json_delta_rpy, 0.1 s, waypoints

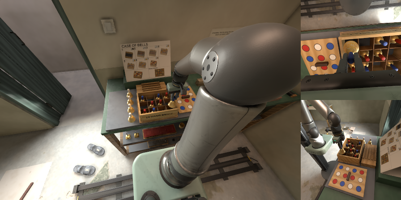R 395 -93 204, 0 0 -100, 0 100 0, 16. Camera 7 136 703, 62 -12 -77, -18 -98 0

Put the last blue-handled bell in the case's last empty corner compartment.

{"arm": {"position": {"x": -0.1, "y": -0.1, "z": -52.4}, "rotation": {"roll": -0.1, "pitch": 0.0, "yaw": 0.2}, "grip": 0.00}}
